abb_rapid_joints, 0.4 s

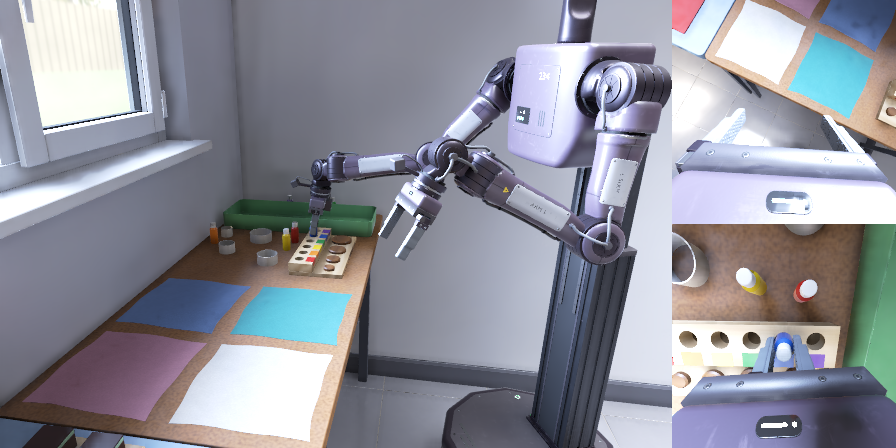R joints 39 5 28 48 39 -71 -50, 603 -446 62, 17 -5 -98, -27 -96 0, 25. L joints 5 5 -12 119 3 -93 10, 529 171 245, 50 -1 -87, 0 -100 1, 110. Torso joints 830. Base. Camera 831 1059 606, -19 -93 -33, -98 20 1
T_ROB_R: MoveAbsJ [39.0,4.7,28.4,48.0,39.2,-70.7,-49.8], vmax, fine, tool0;
T_ROB_R: g_MoveTo 24.8;
T_ROB_L: MoveAbsJ [4.7,5.2,-11.6,118.6,3.0,-92.7,9.7], vmax, fine, tool0;
T_ROB_L: g_MoveTo 110.0;
Set_torso [829.9];
Set_base [0.0,0.0,0.0];

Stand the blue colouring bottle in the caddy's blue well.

T_ROB_R: MoveAbsJ [39.2,4.8,28.7,47.3,38.7,-70.1,-49.4], vmax, fine, tool0;
T_ROB_R: g_MoveTo 21.8;
T_ROB_L: MoveAbsJ [4.8,5.2,-11.6,118.5,3.0,-92.7,9.7], vmax, fine, tool0;
